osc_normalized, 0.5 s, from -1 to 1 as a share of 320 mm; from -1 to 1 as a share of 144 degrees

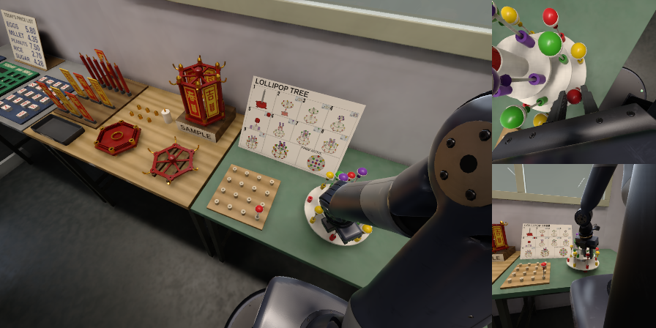R 350 45 122, 24 -25 -94, -71 -70 1, 29. Base. Camera 8 185 757, 55 26 -80, 42 -91 0

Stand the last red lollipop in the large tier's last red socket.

[0.000, -0.002, 0.040, 0.000, 0.000, 0.000, 0.25, 0.000, 0.000, 0.000]
